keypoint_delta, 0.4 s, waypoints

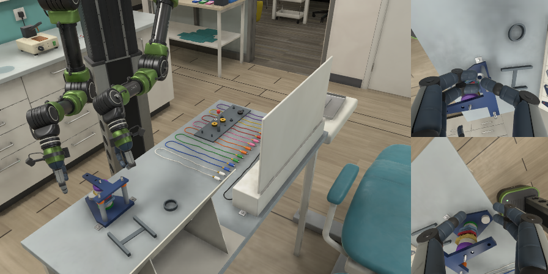R -505 787 924, 0 100 0, -42 0 91, 48, tips 0 -33 145, 12 32 147, -12 32 146. L -293 766 976, 3 100 -5, 55 -6 -83, 2, tips 0 10 130, 12 -12 131, -12 -6 129. Base. Camera 909, -2 55 83, 100 3 0

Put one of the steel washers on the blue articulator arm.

R500500500502500496498500504t500500500i500501500m500500500 L480485462497500506502499498t500496498i500505498m500500500 B500500500
